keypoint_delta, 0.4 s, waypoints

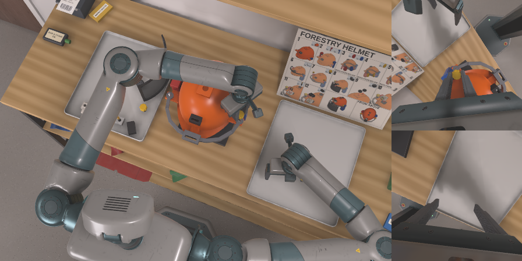R 225 1559 344, 0 100 0, 100 0 -7, 111. L 67 1398 524, -1 100 0, -79 -1 -62, 26. Base. Camera 1657, -5 95 32, 100 6 0

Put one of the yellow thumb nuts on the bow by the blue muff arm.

R500500500 L500502500505500504496500496 B500500500
